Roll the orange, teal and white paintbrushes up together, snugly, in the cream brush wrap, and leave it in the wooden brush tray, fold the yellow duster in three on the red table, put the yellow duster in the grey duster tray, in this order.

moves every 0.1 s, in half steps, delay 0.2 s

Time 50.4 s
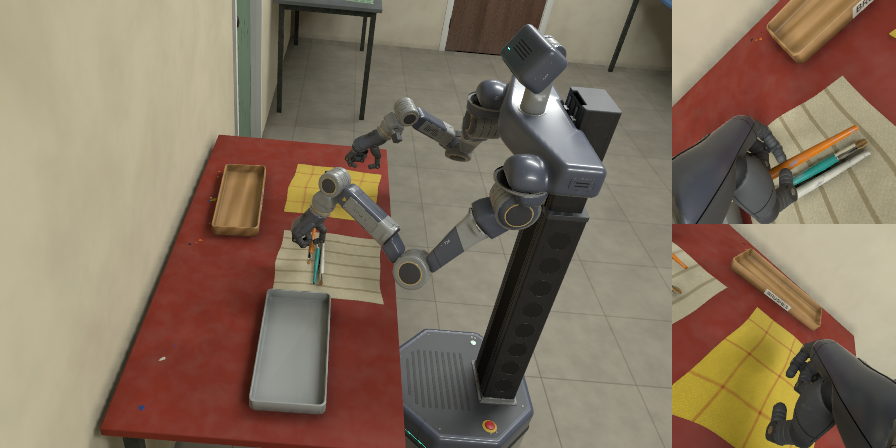C537 R543751667500600500400500503021t517522606i517572608m507544574r490540566l478540559e627741699 L506767582529596499596471498002t518466606i518443608m506455562r490457556l478459551e572745539

L502546498
L502526498
L502512498
Li502507496
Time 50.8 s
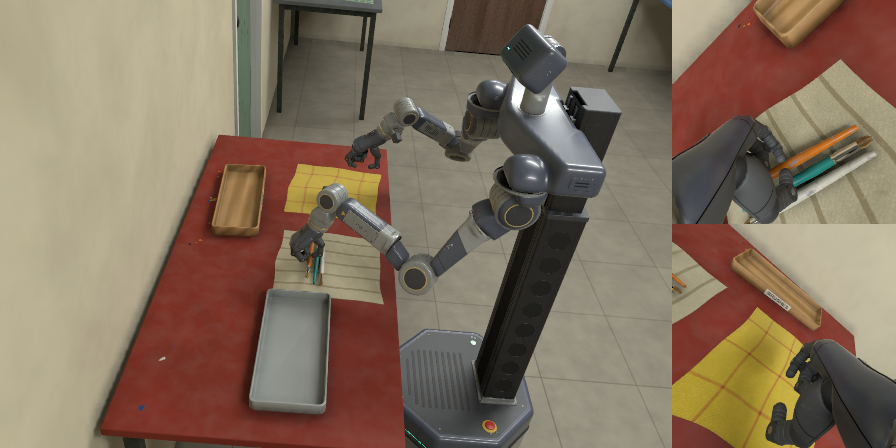C537 R543751667500600500400500503021t517522606i517572608m507544574r490540566l478540559e627741699 L506779581530595499595470498002t518466606i518443608m506455562r490457556l478459551e576748539

hold
hold
hold
Lt499497499i500505497
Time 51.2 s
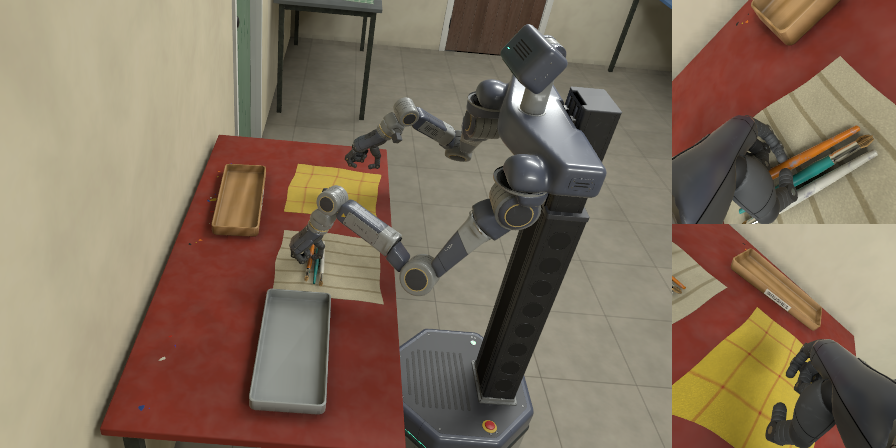C537 R543751667500600500400500503021t517522606i517572608m507544574r490540566l478540559e627741699 L506780581530596499596470498002t518466606i520443608m506455562r490457556l478459551e577749539

Lt500499500i500502499
Lt500501500i500499500
Lt500502500i500498500
Lt500504500i500496500
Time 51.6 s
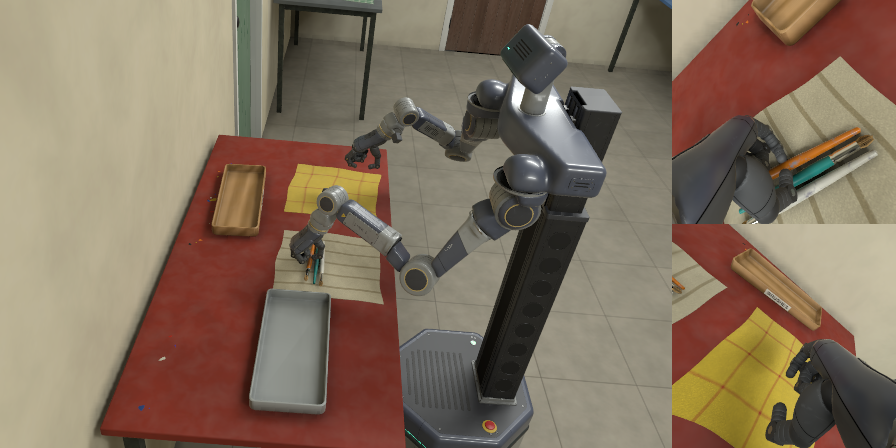C537 R543751667500600500400500503021t517522606i517572608m507544574r490540566l478540559e627741699 L506780581530596499596470498003t517467607i519443608m506455562r490457556l478459551e577749539

Lt500505500i500495500
Lt499510500i498487500m500501505r500502504l500500503
Lt499507500m500501506l500501503
Lm500500507r500502507l501502506
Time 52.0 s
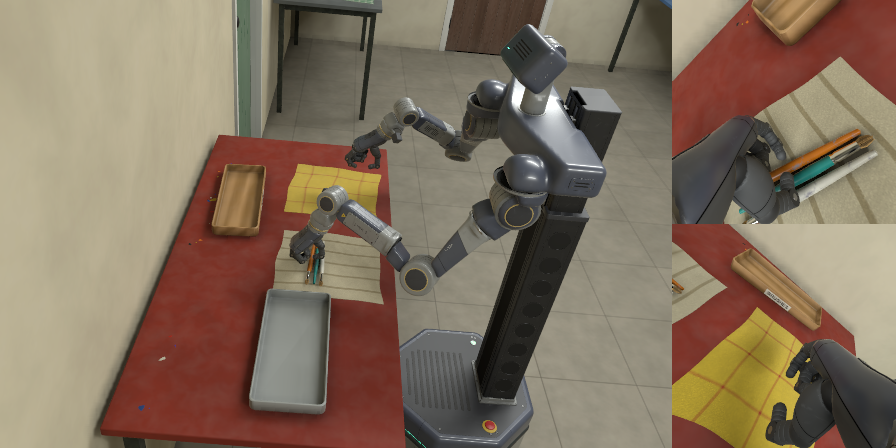C537 R543751667500600500400500503021t517522606i517572608m507544574r490540566l478540559e627741699 L506780581530596499596470498010t517472607i519438608m506455563r490457556l478459551e577749539

Lm500500506r500500504
Lm500500505r500500504l500500503
Ll500500502
Lm500500502r500500502
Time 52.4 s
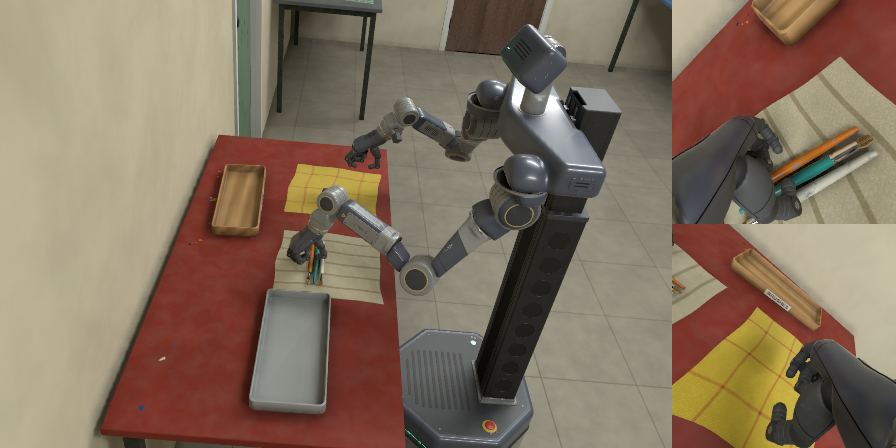C537 R543751667500600500400500503021t517522606i517572608m507544574r490540566l478540559e627741699 L506780581530596499596470498020t517477607i517428608m506456571r490459563l479461557e577749539

hold
Lr500501501l500500501
L502492500r500501501
L502484500
L502472498
L502462498
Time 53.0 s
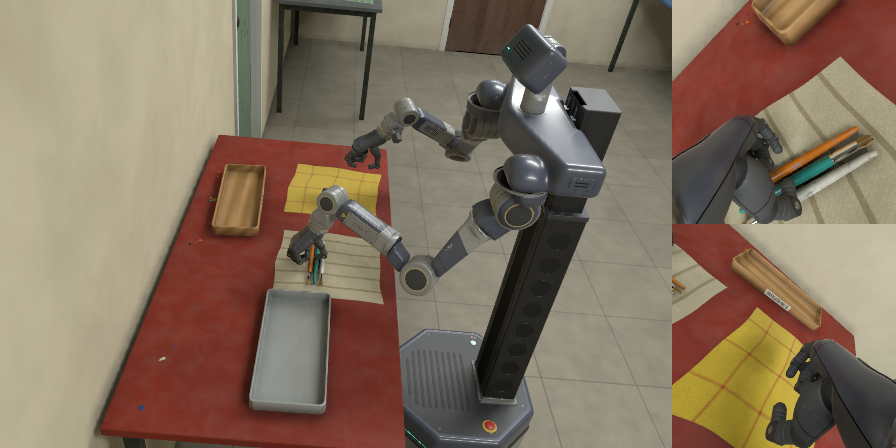C537 R543751667500600500400500503021t517522606i517572608m507544574r490540566l478540559e627741699 L506780582530596499596470498021t517478607i517428608m506456574r490460566l478461559e577749539

L500456498
L502454498
L502462498
L502474500
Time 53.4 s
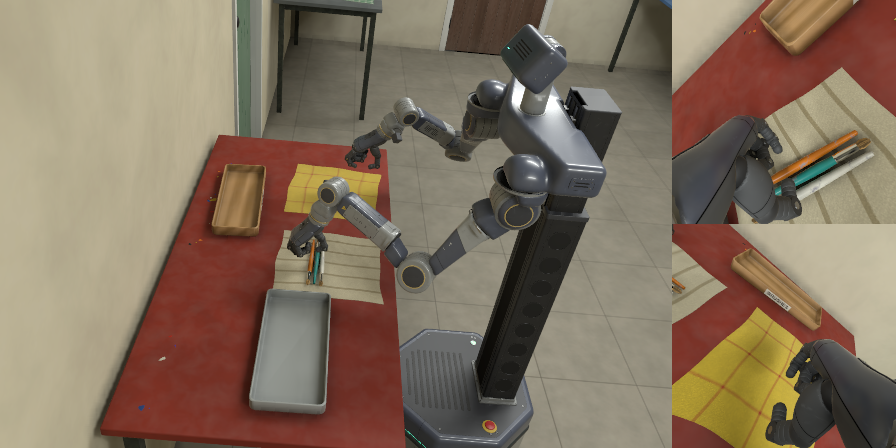C537 R543751667500600500400500503021t517522606i517572608m507544574r490540566l478540559e627741699 L506772582529596499596471498021t517478607i517428608m506456574r490460566l478461559e574747539

L502488500
L502496498
hold
hold
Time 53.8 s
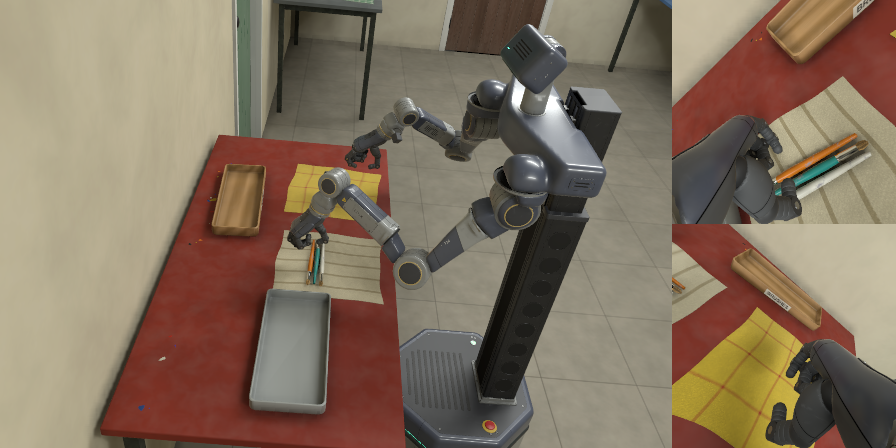C537 R543751667500600500400500503021t517522606i517572608m507544574r490540566l478540559e627741699 L506766582529596499596471498021t517478607i517428608m506456574r490460566l478461559e572745540

Lt500501501i499499502m500500501
Lt501505508i499493510m499499512r500501505l501501501
Lt502517516i501480516m498486535r499498527l502503513
Lt499528515i502474513m498463546r497473550l499491538
Lt500527508i504480506m499443536r497445549l493459546
Lt498517500i504491500m500459515r498438526l491438528
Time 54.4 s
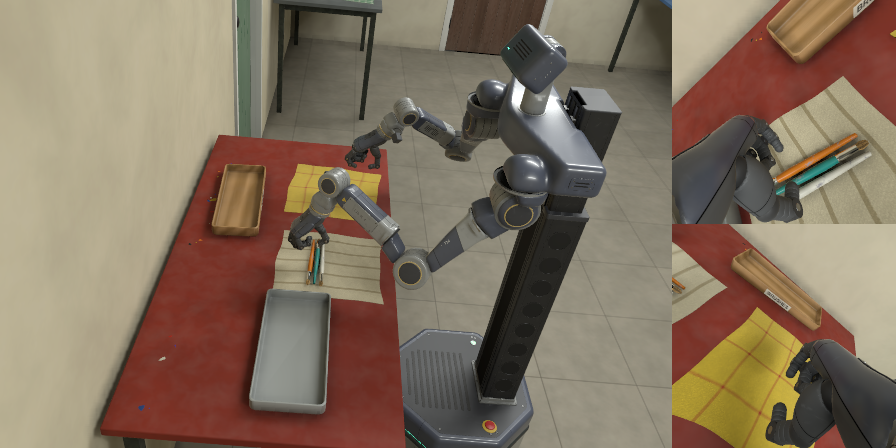C537 R543751667500600500400500503021t517522606i517572608m507544574r490540566l478540559e627741699 L506766582530596499596470498033t518484616i516418620m505455590r490462575l480463563e572745540

Lt498508499i503495499m500476501r500466506l495447504
Lm500489499r500483497
Lr500492498l500490496
Li500498499m500496500l500496498
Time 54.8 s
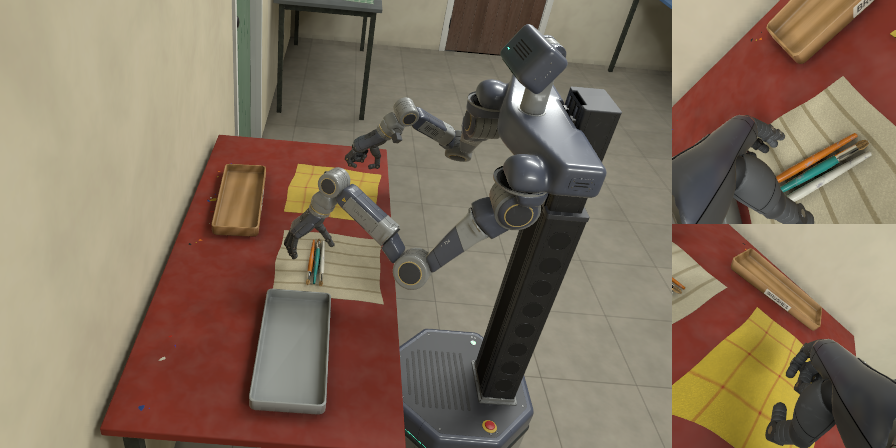C537 R543751667500600500400500503021t517522606i517572608m507544574r490540566l478540559e627741699 L506766582530596499596470498094t517510623i520399626m504403626r487404624l472413609e572745540

Rt500499503i500502504m500499503r500500501
Rt501492512i500511513m499501517r500497508l500500502
Rt500480517i501524516m498520539r499505533l502497520
Rt500471513i503526511m498544545r497537553l498517544
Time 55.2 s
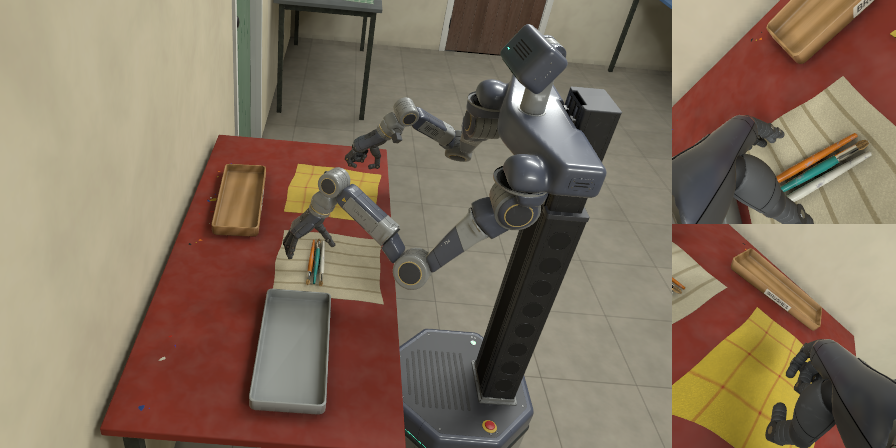C537 R543751667500600500400500503022t517522607i516572609m507544575r490540566l478540559e627741699 L506766582530596499596470498096t515513623i521397625m504394625r487393622l472396603e572745540

Rt498475505i505520503m499554532r499564544l493553543
Rm500542511r499559520l490562521
Ri502503499m500523500r498528503l496541500
Rr499512498l500517495
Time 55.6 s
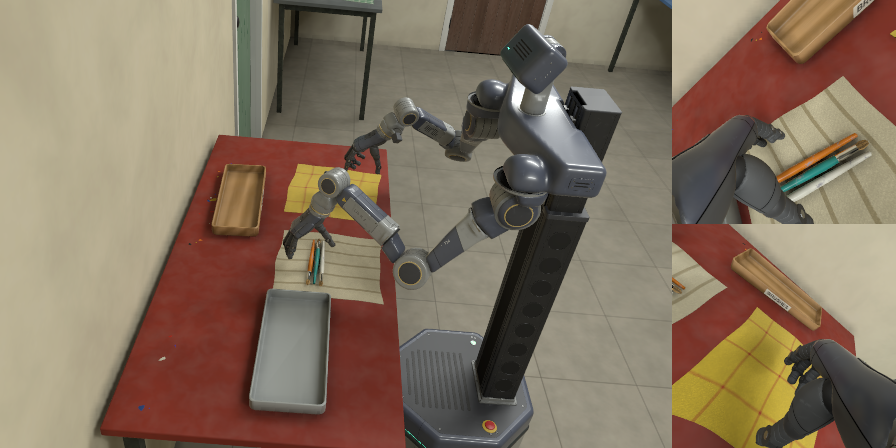C537 R543751667500600500400500503085t517493624i519603625m504583625r490573621l476557605e627741699 L506766582530596499596470498096t515513623i521398626m504394625r487393622l472396602e572745540

Rt499499500
Rm500501500l500505498
Rl500504498
hold
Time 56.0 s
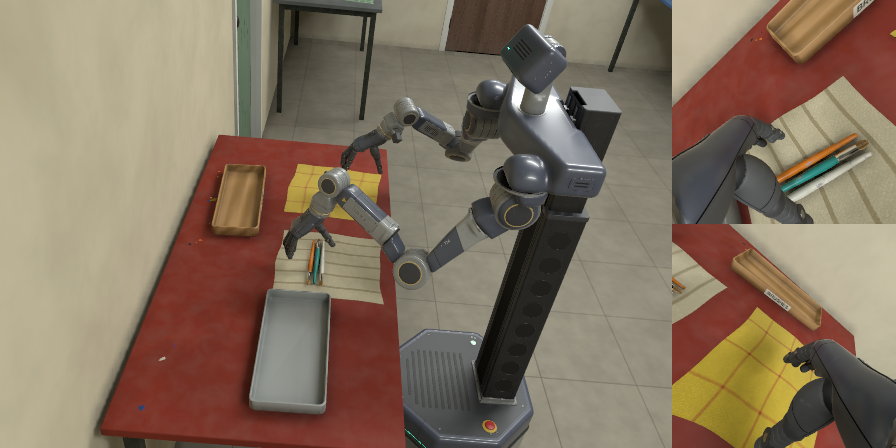C537 R543751667500600500400500503096t515488623i521602625m504606625r488605622l472601604e627741699 L506766582530596499596470498096t515513623i521398626m504394625r487393622l472396602e572745540

hold
hold
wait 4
R493502489t500504501i500501500m500498500r500498500l500499501 L505498486502500506500t500495501i500499499m500502500r500502500l500501501
R479506477t500512501i500492500m500489500r500490500l500493504 L510500471501500512500t500485502i500507500m500511500r500510500l500507504
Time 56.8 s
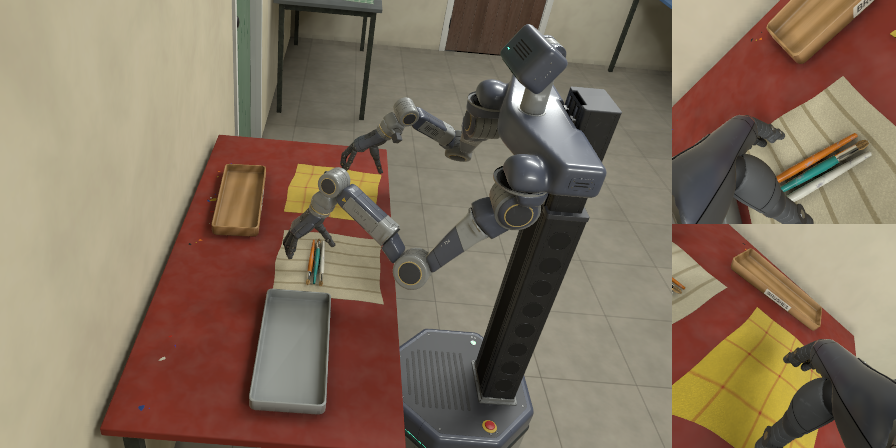C537 R543751667500600500400500503096t515488623i521602625m504606625r488607622l472604602e627741699 L506766582530596499596470498096t515513623i521398626m504394625r487393622l472396602e572745540

R465512458t500514501i500490500m500487500r500488500l500492504 L517504447501500520500t500484501i500509499m500513500r500512500l500508504
R450518445500502500500t500512500i500490499m500488500r500489500l500492504 L523506429500502526500t500487500i500508499m500512500r500512500l501508504
R442522438t500507500i500490499m500488500r500489500l501492503 L525510423500502528500t500490499i500509499m500512500r500512500l501508503
R438522436t500502498i500495500m500490500r500489500l501492503 L523512425500500526500t500494500i500505500m500510500r500511500l500508503
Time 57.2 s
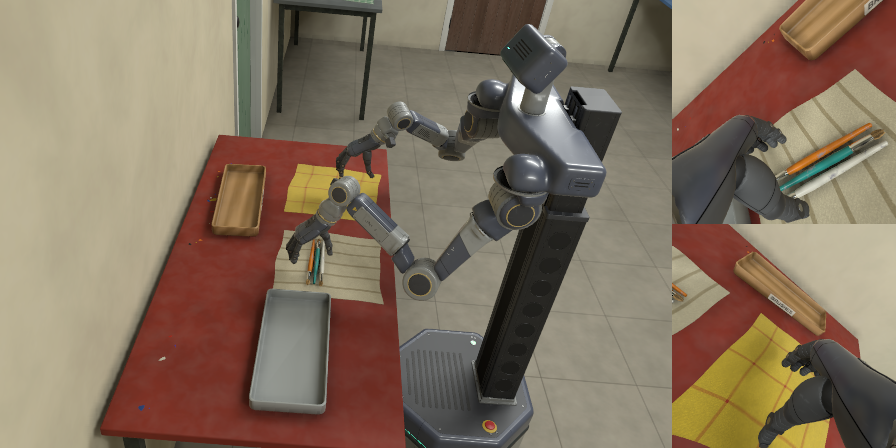C537 R537754661501600500400501503080t515499624i521593626m504595625r488596622l472597606e621741698 L508767573518598500598482498076t515497625i521408626m504405625r487404622l472403606e578750536

R438522434500502502500t500503498i500494500m500495500r500495500l500491502e421490481 L516518437501500518500t500496500i500505500m500505500r500505500l500509502
R438522434t501500500i500497500r500496500 L509524450499500510500t500497500i500501500m500499500r500504500
R436522436t500506500i500494500m500498500l500497500 L505524460t500493500i500503500m500499500r500502500
R436522436t500502500i500499500m499500500 L502518466500500502500t500499500i500501500m500501500
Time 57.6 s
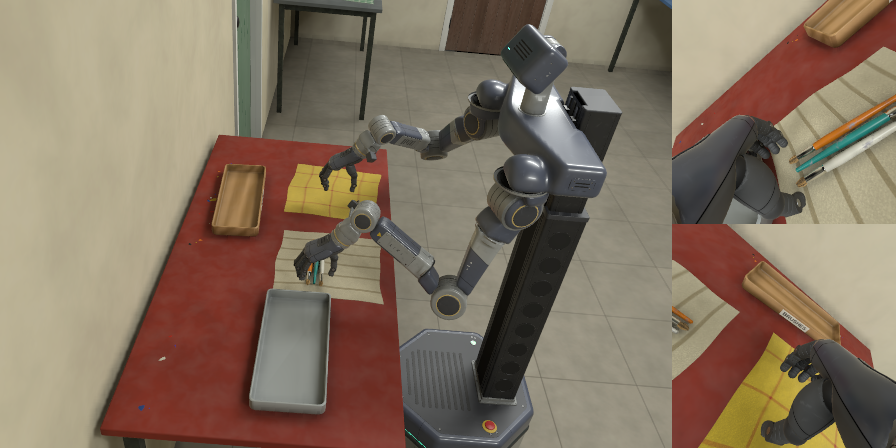C537 R523759647501600500400501505064t515506624i521585625m504584625r488585622l473586610e604740695 L511771558501600500600499497060t515490624i521414625m504415625r487415622l472414610e596759531

R438522436500502502500t500506500i500498500m500499500 L500510470t500496500i500504500m500504500
R440522436t500503500i500501500m500499500 L502502472t500503500i500502500m500503500
R438522436500502502500t500502500e437480456 L502494476i500501500
R438522438e439476454 L501490484
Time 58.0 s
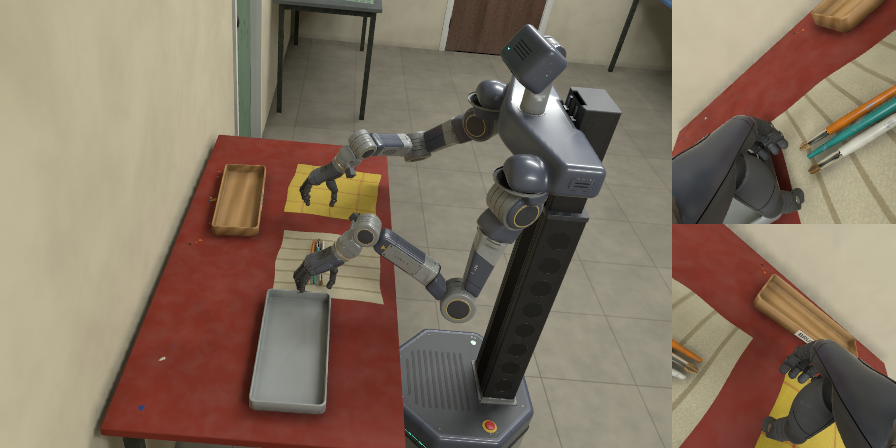C537 R508764632501600500400501506058t515510624i521582625m504584625r488583622l473585609e588738687 L511774551500600500600500497054t515486624i521417625m504417625r487417622l473415609e602761530

R440520440 L501486492
R446518444 L502482500
R459514459 L502486504
R473508476 L502492504
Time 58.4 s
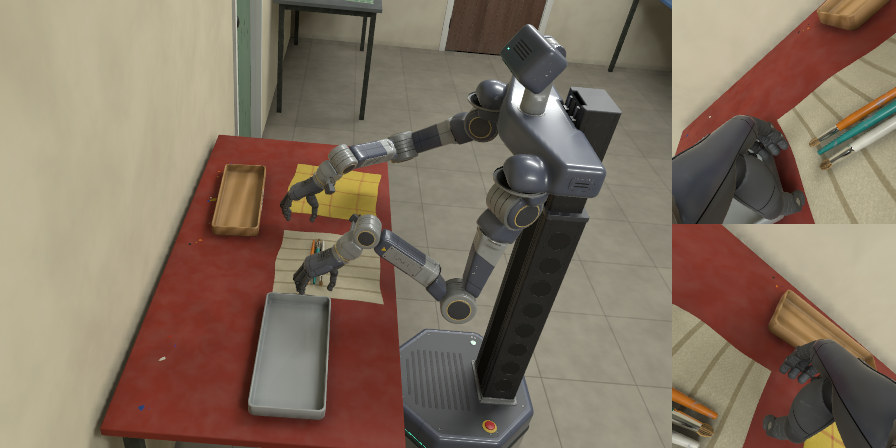C537 R494770618501600500400501506057t515511624i521582625m504583625r488583622l473585609e574734676 L511772548500600500600500497056t515489624i521417625m504417625r487417622l473415609e602761529

R489502489
hold
R502498502
hold
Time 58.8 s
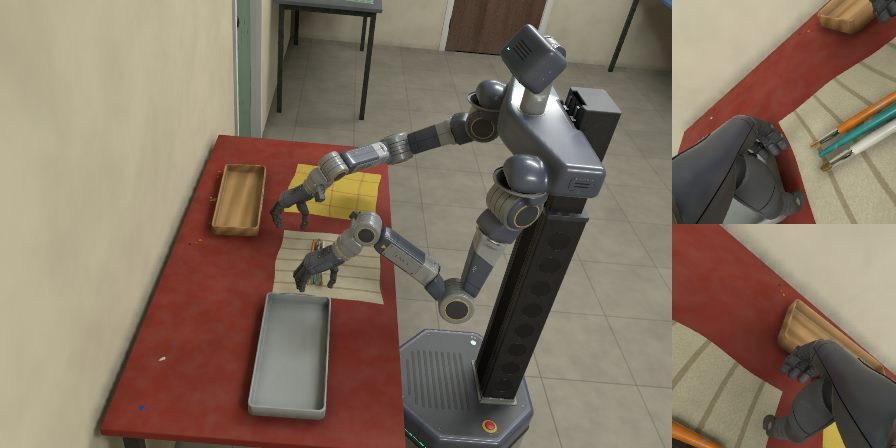C537 R489771613500600500400500506057t515511624i521582625m504583625r488583622l473585609e569731669 L511771549500600500600500497056t515489624i521417625m504417625r487417622l473415609e601760529

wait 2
R502498502
R502498504 L504500502
hold
L502498502
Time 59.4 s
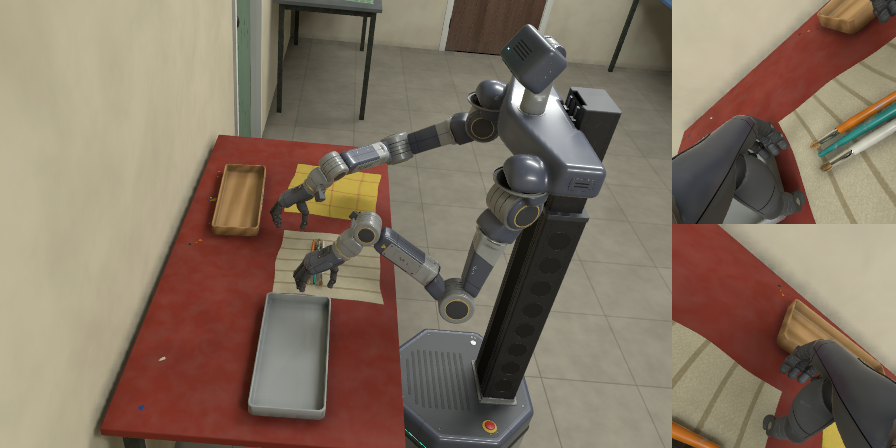C537 R489771613500600500400500506057t515511624i521582625m504583625r488583622l473585609e569732669 L511771549500600500600500497056t515489624i521417625m504417625r487417622l473415609e601760529

hold
hold
R502506500 L496490502e487494489
R504514498 L486482503
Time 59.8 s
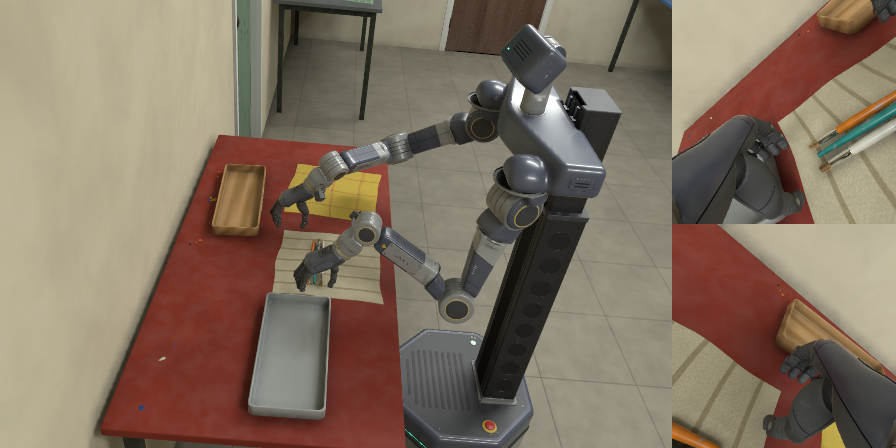C537 R489771614500600500400500506057t515511624i521582625m504583625r488583622l473585609e569732669 L511771549500600500600500497056t515489624i521417625m504417625r487417622l473415609e601760529

R504516498 L463482508500502500500
R502514500 L441486516500504500500
L423490519500504500500
L418500523
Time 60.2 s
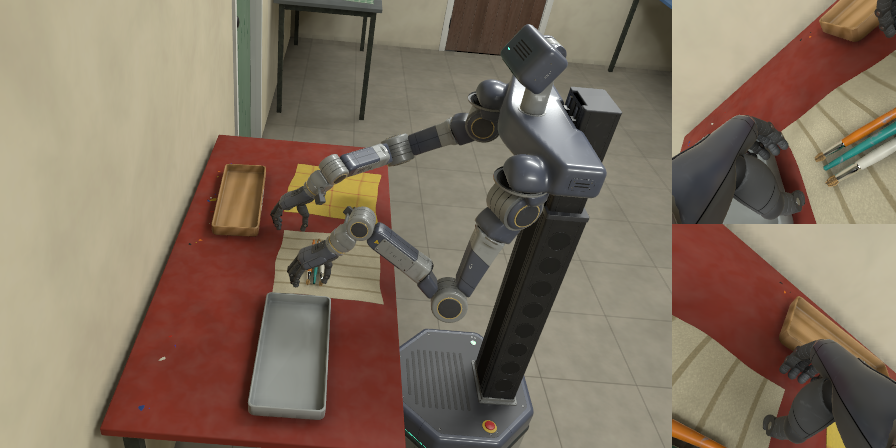C537 R489774613500600500400500506057t515511624i521582625m504583625r488583622l473585609e570733669 L505768551500600500600500496056t515489624i521417625m504417625r487417622l473415609e595758527

L433516520500502502500
L451530513
L474532506
L492528503
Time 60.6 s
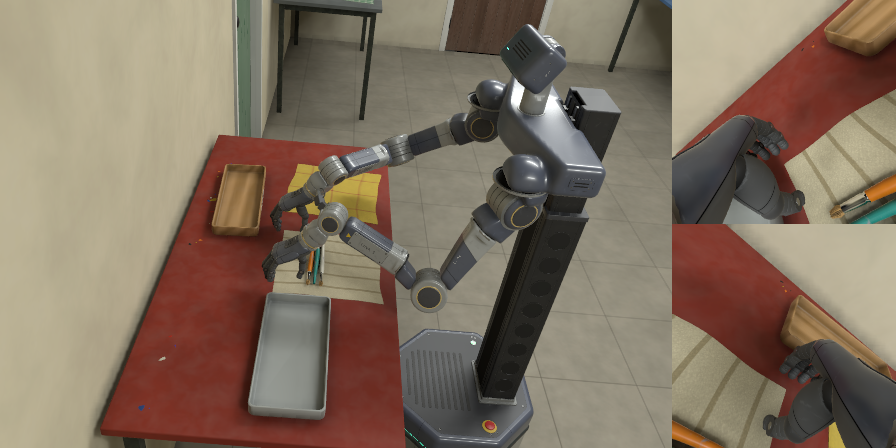C537 R489775614500600500400500506057t515511624i521582625m504583625r488583622l473585609e570733669 L489770555501600500600499494056t515489624i521417625m504417625r487417622l473415609e582751527

L502516500
hold
L502500500
hold
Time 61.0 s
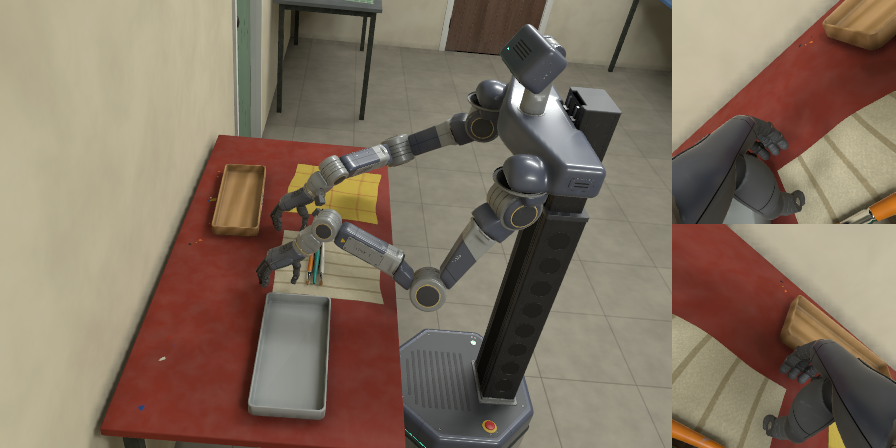C537 R489775614500600500400500506057t515511624i521582625m504583625r488583622l473585609e570733669 L486775555500600500600500494056t515489624i521417625m504417625r487417622l473415609e581751528

R502500500t500504500i500496500m500496500r500496500l500496500 L502500500t500496500i500504500m500504500r500504500l500503500
R502506500t500505500i500495500m500495500r500495500 L504504500t500495500i500505500m500505500r500505500l500504500
R502512500t500505500i500495500m500495500r500495500l500496500 L504512498500500498500t500495500i500505500m500505500r500505500l500504500
R502516500500500498500t500504500i500495500m500495500r500495500l500496500 L504516498t500496500i500505500m500505500r500505500l500503500
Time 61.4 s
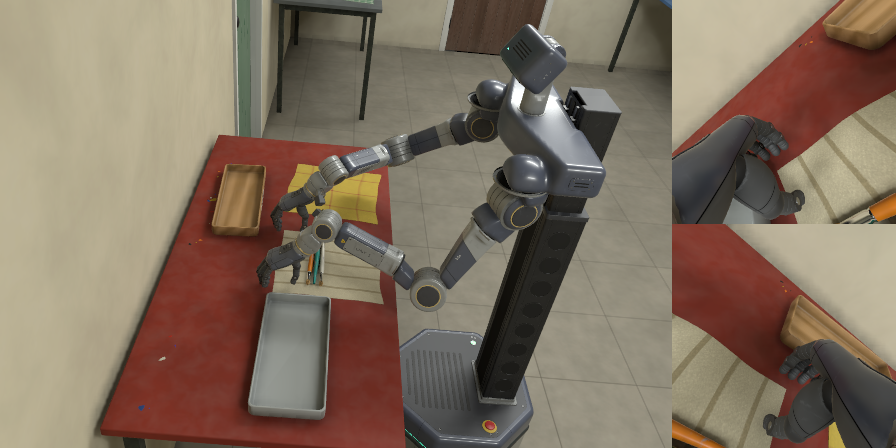C537 R489775614500600500400500506053t515513624i521580625m504581625r488581622l473582609e570733669 L486775555500600500600500494053t515487624i521419625m504419625r487419622l473417610e581751528

R502516500t500504500i500495500m500495500r500495500l500496500 L504516498t500496500i500505500m500505500r500505500l500504500
R500510500t500504500i500495500m500495500r500495500l500496500 L504512500t500496500i500505500m500505500r500505500
R502504500t500504500i500496500m500495500r500495500l500496500 Lt500496500i500505500m500505500r500505500l500504500
Rt500504500i500496500m500495500r500495500l500496500 Lt500496500i500505500m500505500r500505500l500504500
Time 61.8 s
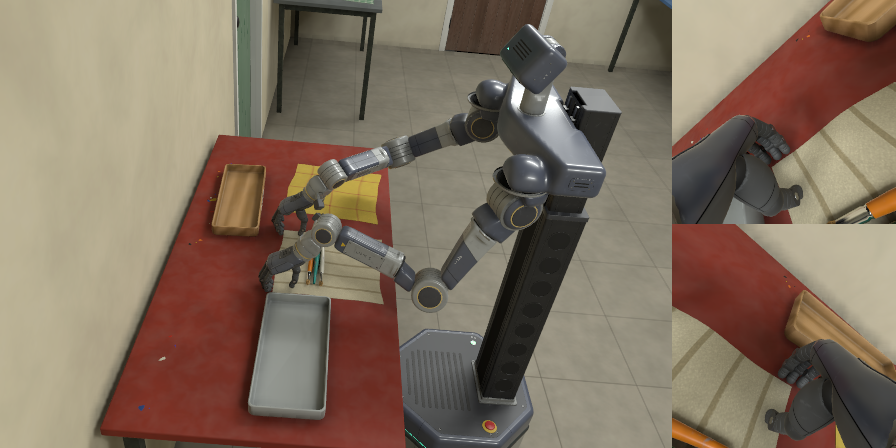C537 R489778614501600500400501506043t515517624i521575625m504575625r488576622l473578609e571734668 L487778555501600500600499494042t515482624i521425625m504425625r487424622l472421610e582752528

R502504500t500504500i500495500m500495500r500495500l500496500 Lt500496500i500505500m500505500r500505500l500504500
Rt500505500i500495500m500495500r500494500l500495500 Lt500496500i500505500m500505500r500505500l500504500
Rt500505500i500495500m500495500r500494500l500495500 Lt500495500i500505500m500505500r500505500l500504500
Rt500505500i500494500m500495500r500494500l500495500 Lt500495500i500506500m500505500r500505500l500505500
